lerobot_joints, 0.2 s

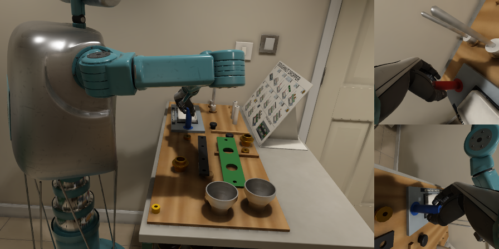R joints 106 32 -113 114 67 -27 -13, 469 -8 95, 48 8 -87, -17 99 0, 27, tips 15 25 124, 21 67 126, 4 68 125. L joints 71 -10 -19 41 -34 -115 55, 593 213 96, -39 23 -89, -50 -86 -1, 34, tips 15 -22 125, 21 -71 125, 4 -71 125. Torso joints 300. Base. Camera -124 -943 532, 49 77 -41, 86 -51 7
{"right_j1.pos": 105.9, "right_j2.pos": 32.1, "right_j3.pos": -112.7, "right_j4.pos": 114.0, "right_j5.pos": 67.2, "right_j6.pos": -27.4, "right_j7.pos": -13.4, "right_grip.pos": 28, "right_thumb_x.pos": 15.1, "right_thumb_y.pos": 25.3, "right_thumb_z.pos": 124.2, "right_index_x.pos": 21.4, "right_index_y.pos": 67.4, "right_index_z.pos": 125.6, "right_middle_x.pos": 4.0, "right_middle_y.pos": 67.7, "right_middle_z.pos": 125.2, "left_j1.pos": 71.5, "left_j2.pos": -10.5, "left_j3.pos": -18.6, "left_j4.pos": 41.1, "left_j5.pos": -34.1, "left_j6.pos": -115.3, "left_j7.pos": 54.7, "left_grip.pos": 35, "left_thumb_x.pos": 14.8, "left_thumb_y.pos": -22.4, "left_thumb_z.pos": 124.7, "left_index_x.pos": 20.9, "left_index_y.pos": -71.2, "left_index_z.pos": 125.4, "left_middle_x.pos": 3.6, "left_middle_y.pos": -71.1, "left_middle_z.pos": 125.4, "t1.pos": 299.7, "forward.pos": 0.0, "left.pos": 0.0, "turn_left.pos": 0.0}

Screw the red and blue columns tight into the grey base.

{"right_j1.pos": 105.9, "right_j2.pos": 32.0, "right_j3.pos": -112.7, "right_j4.pos": 114.0, "right_j5.pos": 67.2, "right_j6.pos": -27.5, "right_j7.pos": -13.4, "right_grip.pos": 21, "right_thumb_x.pos": 15.1, "right_thumb_y.pos": 29.2, "right_thumb_z.pos": 124.2, "right_index_x.pos": 21.4, "right_index_y.pos": 61.4, "right_index_z.pos": 125.6, "right_middle_x.pos": 4.0, "right_middle_y.pos": 62.7, "right_middle_z.pos": 125.2, "left_j1.pos": 71.5, "left_j2.pos": -10.5, "left_j3.pos": -18.6, "left_j4.pos": 41.0, "left_j5.pos": -34.1, "left_j6.pos": -115.3, "left_j7.pos": 54.7, "left_grip.pos": 35, "left_thumb_x.pos": 14.7, "left_thumb_y.pos": -22.5, "left_thumb_z.pos": 124.7, "left_index_x.pos": 20.9, "left_index_y.pos": -71.5, "left_index_z.pos": 125.4, "left_middle_x.pos": 3.7, "left_middle_y.pos": -70.4, "left_middle_z.pos": 125.3, "t1.pos": 299.7, "forward.pos": -0.1, "left.pos": 0.0, "turn_left.pos": 0.0}
